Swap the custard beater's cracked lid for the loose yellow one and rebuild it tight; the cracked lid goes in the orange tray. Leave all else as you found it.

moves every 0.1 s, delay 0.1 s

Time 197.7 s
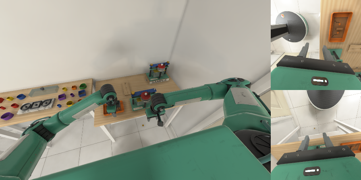C549 R528653313500600500403500474050e620582321 L462645319500600499495501600050e383615276

L470502451499511499500
L470503451499511500500
L471503454500510500500
L474502457500509500500
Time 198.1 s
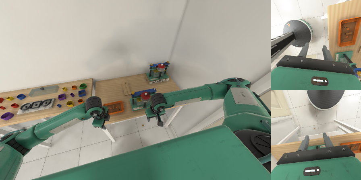C548 R528652313500600500403500474050e620582321 L449647299501600499511501599050e367612260

L480501467499507500500
L486501478499505500500
L494500489
hold
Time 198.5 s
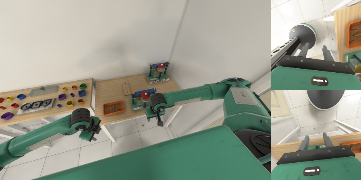C548 R528652313500600500403500474050e620583322 L441647285501600499522501598050e357608247

L500499499
hold
hold
R500501499 L500501499
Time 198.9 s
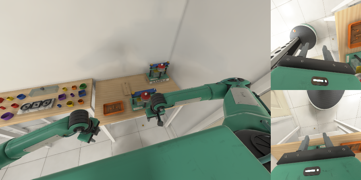C548 R528653313500600500403500474050e620582321 L440647284501600498522502598050e357607246

R500504499e500502501 L500504499e500503502
R500508499e500506501 L500508499e500507502
R500511499e500510501 L500511499e500511502
R500513499e500514500 L500514499e500515501
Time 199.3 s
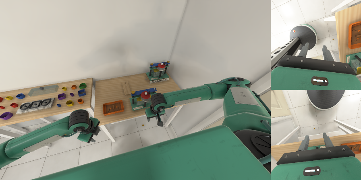C548 R528653313500600500403500474050e620581322 L440648285501600498522502598050e357606246

R500517499e500518500 L500517499e500518501
R500520499e500520500 L500520499e500521501
R500523499e500522500 L500523499e501523501
R500525499e500524500 L500526499e501524500
